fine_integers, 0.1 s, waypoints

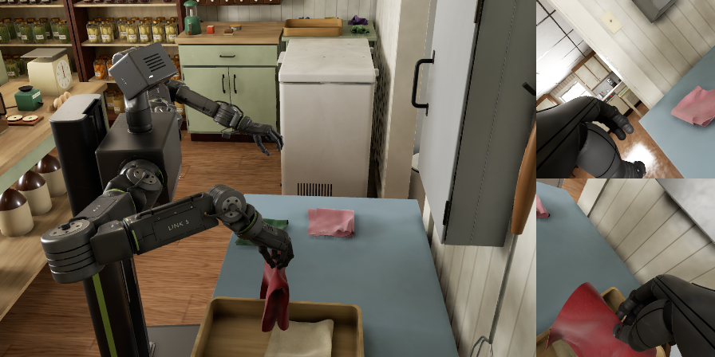R 392 -371 975, 2 1 -100, 99 14 2, 0, tips 13 34 103, 19 47 105, 5 47 104, -9 36 47, -19 36 43. L 406 318 927, 47 -16 -87, -82 28 -50, 34, tips 12 -16 104, 20 -62 106, 5 -63 105, -8 -34 55, -18 -33 50. Base. Camera 379 -1286 1675, 0 88 -47, 100 -2 -3
39222,-37064,97469,20488,23691,246,42,1271,3400,10318,1937,4744,10478,487,4660,10408,-889,3600,4726,-1862,3556,4296,40615,31844,92681,-16156,22582,-6082,3420,1207,-1587,10447,1983,-6246,10552,550,-6288,10548,-830,-3412,5494,-1830,-3270,4975,0,0,0

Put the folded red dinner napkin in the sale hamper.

37509,-39878,96293,22851,21968,-441,0,1370,4047,10092,1916,4337,10289,468,4321,10255,-904,3616,4714,-1832,3556,4284,40629,31848,92679,-16116,22608,-6086,3449,1220,-1564,10448,1980,-6303,10550,547,-6294,10544,-833,-3417,5474,-1739,-3218,4986,4,17,1
